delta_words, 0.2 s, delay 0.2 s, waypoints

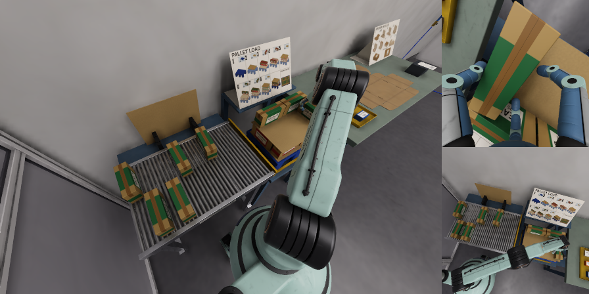R 532 609 689, 25 96 13, -81 28 -51, 90, tips 0 -61 147, 42 25 146, -42 25 146. Base. Head -31 55. Camera 748, 0 82 57, 100 0 0

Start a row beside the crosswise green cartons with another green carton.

R right 5 up 15 tipnear 1 tipleft 2 open 9t500497500i505502500m495503501 B500500500 E500498
